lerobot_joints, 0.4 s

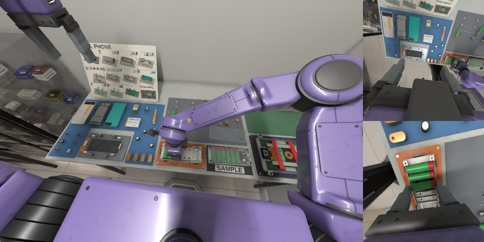R joints 116 4 68 118 86 72 -8, 290 54 854, 0 0 -100, 100 3 0, 64. L joints 170 55 41 94 6 -143 84, 406 347 1199, 0 0 -100, 0 -100 0, 94. Torso joints 681. Base. Head 7 58. Camera 119 9 1382, 53 7 -85, 12 -99 0
{"right_j1.pos": 116.4, "right_j2.pos": 4.5, "right_j3.pos": 67.8, "right_j4.pos": 118.3, "right_j5.pos": 86.0, "right_j6.pos": 72.2, "right_j7.pos": -7.5, "right_grip.pos": 68, "left_j1.pos": 169.8, "left_j2.pos": 54.6, "left_j3.pos": 41.1, "left_j4.pos": 94.4, "left_j5.pos": 5.8, "left_j6.pos": -143.0, "left_j7.pos": 84.4, "left_grip.pos": 100, "t1.pos": 681.0, "forward.pos": 0.0, "left.pos": 0.0, "turn_left.pos": 0.0, "pan.pos": 7.1, "tilt.pos": 57.9}

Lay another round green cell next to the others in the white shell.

{"right_j1.pos": 115.0, "right_j2.pos": 3.6, "right_j3.pos": 66.3, "right_j4.pos": 117.9, "right_j5.pos": 84.5, "right_j6.pos": 70.8, "right_j7.pos": -6.2, "right_grip.pos": 57, "left_j1.pos": 169.8, "left_j2.pos": 54.6, "left_j3.pos": 41.1, "left_j4.pos": 94.5, "left_j5.pos": 5.9, "left_j6.pos": -143.0, "left_j7.pos": 84.4, "left_grip.pos": 100, "t1.pos": 681.0, "forward.pos": -0.2, "left.pos": 0.0, "turn_left.pos": 0.0, "pan.pos": 7.1, "tilt.pos": 57.9}
